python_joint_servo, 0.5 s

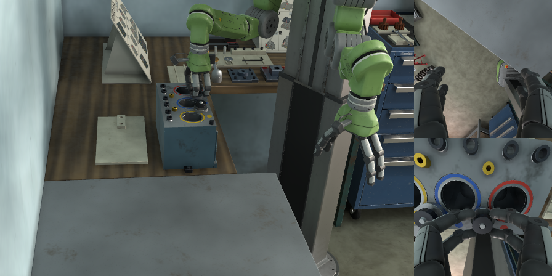R joints -4 -62 68 104 123 143 -116, 284 -184 160, -1 0 -100, -44 -90 0, 21, tips 18 -19 131, 18 18 130, -18 19 130, -18 -19 130. L joints 40 -7 96 26 65 -154 115, 417 480 291, 0 0 -100, 0 -100 0, 126, tips 18 74 147, 18 -74 147, -18 -74 147, -18 74 147. Torso joints 835. Base. Camera 1465 1076 1017, -60 -61 -51, -74 67 6
right.servo_j([-0.064, -1.081, 1.191, 1.816, 2.155, 2.503, -2.033])
right.gripper.move(0.021)
right.move_thumb(0.018, -0.019, 0.131)
right.move_index(0.018, 0.018, 0.130)
right.move_middle(-0.018, 0.019, 0.130)
right.move_ring(-0.018, -0.019, 0.130)
left.servo_j([0.698, -0.130, 1.678, 0.460, 1.140, -2.689, 2.013])
left.gripper.move(0.126)
left.move_thumb(0.018, 0.074, 0.147)
left.move_index(0.018, -0.074, 0.147)
left.move_middle(-0.018, -0.074, 0.147)
left.move_ring(-0.018, 0.074, 0.147)
torso.move(0.835)
base.move(0.000, 0.000, 0.000)

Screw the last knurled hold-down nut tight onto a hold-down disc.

right.servo_j([-0.062, -1.154, 1.279, 1.762, 2.218, 2.417, -2.843])
right.gripper.move(0.022)
right.move_ring(-0.018, -0.019, 0.131)
left.servo_j([0.698, -0.130, 1.680, 0.457, 1.135, -2.684, 2.008])
